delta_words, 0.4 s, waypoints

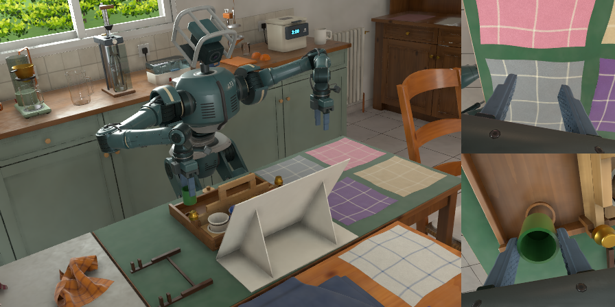R -217 776 1462, 0 100 0, 51 0 -86, 47. L 312 722 1834, 0 100 1, 34 1 -94, 54. Base. Camera 901, -4 41 91, 100 9 0

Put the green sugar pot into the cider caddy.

R left 1 near 3 tipaway 0 close 3 L right 0 B500500500
